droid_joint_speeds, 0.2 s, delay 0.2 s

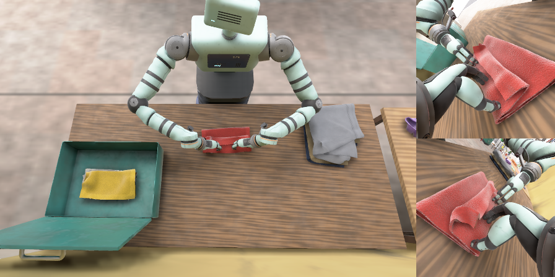R joints 67 52 -62 102 112 -65 -20, 472 -76 25, 0 0 -100, -3 100 0, 53, tips 13 6 104, 18 72 105, 4 72 105. L joints 53 47 -44 106 104 -80 -9, 463 82 25, -1 0 -100, -5 100 0, 53, tips 13 -6 104, 18 -72 105, 4 -71 105. Torso joints 183. Base. Camera 808 -77 1135, -33 -1 -94, -1 100 -1

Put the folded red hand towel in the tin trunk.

[-0.02, -0.02, 0.00, -0.02, -0.02, 0.01, -0.02, 0.34, 0.000, 0.000, 0.000, 0.000, 0.000, 0.000, 0.000, 0.000, 0.000, 0.00, -0.01, 0.00, -0.03, 0.01, 0.00, -0.03, 0.35, 0.000, 0.000, 0.000, 0.000, 0.000, 0.000, 0.000, 0.000, 0.000, 0.000, 0.000, 0.000, 0.00]
